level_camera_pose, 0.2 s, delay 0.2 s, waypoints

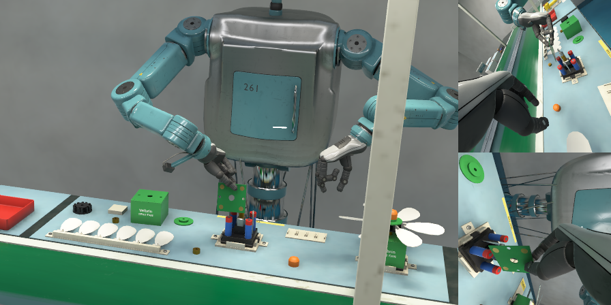R 42 644 1696, 65 74 -19, 24 4 97, 0, tips 15 40 124, 17 52 125, 7 45 63. L 285 607 1617, 0 100 -1, 97 0 25, 16, tips 15 -25 124, 16 -68 125, 7 -44 74. Base. Camera 810, 1 31 95, 100 -5 0
R511661674565574481524504597000t500500500i500500500m500500500 L571652654500600499597500525016t500500500i500500500m500500500 B500500500

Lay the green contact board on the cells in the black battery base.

R513660676559567455523540589000t501509497i501491496 Lm500500499 B499500500
